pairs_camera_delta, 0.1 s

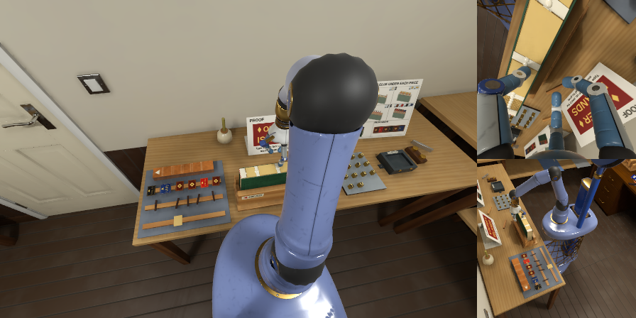R 149 -27 729, 0 59 80, -17 -79 59, 47, tips 0 -56 147, 17 10 147, -17 10 147. Base. Head -10 54. Camera 1596, 0 -59 -81

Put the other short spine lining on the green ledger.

position x=-1 y=-6 z=-8 grip=+1 thumb thumb_x=+0 thumb_y=+0 thumb_z=+0 index index_x=+0 index_y=+0 index_z=+0 middle middle_x=+0 middle_y=+0 middle_z=+0 | base forward=+0 left=+0 turn_left=+0.0
